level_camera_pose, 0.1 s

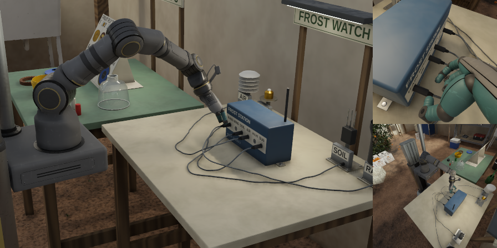R 130 645 1603, 33 85 42, 34 30 -89, 18, tips 14 18 90, 14 61 91, 5 37 56. Camera 728, 0 38 92, 100 -1 0
R532661651533585542534530411018t500500500i500500500m500500500

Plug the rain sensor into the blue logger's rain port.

R524649647533585542534530411023t500497500i499503500m500500505
